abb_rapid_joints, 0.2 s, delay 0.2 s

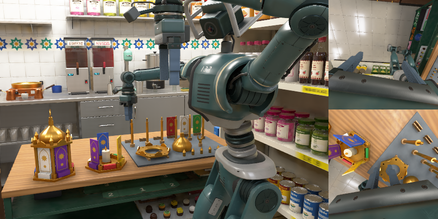R joints 59 92 -63 104 90 -86 40, 358 -494 209, 0 0 -100, -47 -88 0, 26. L joints 9 124 20 110 133 -102 28, 305 359 484, 0 0 -100, 0 -100 0, 110. Torso joints 440. Base. Camera 429 1016 538, -17 -97 -19, -99 17 -1
T_ROB_R: MoveAbsJ [59.3,91.8,-63.3,104.2,90.0,-85.9,40.3], vmax, fine, tool0;
T_ROB_R: g_MoveTo 25.8;
T_ROB_L: MoveAbsJ [8.7,124.1,19.8,109.5,132.7,-102.1,27.8], vmax, fine, tool0;
T_ROB_L: g_MoveTo 110.0;
Set_torso [440.2];
Set_base [0.0,0.0,0.0];

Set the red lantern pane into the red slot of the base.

T_ROB_R: MoveAbsJ [63.4,106.5,-73.4,103.7,95.1,-79.5,13.4], vmax, fine, tool0;
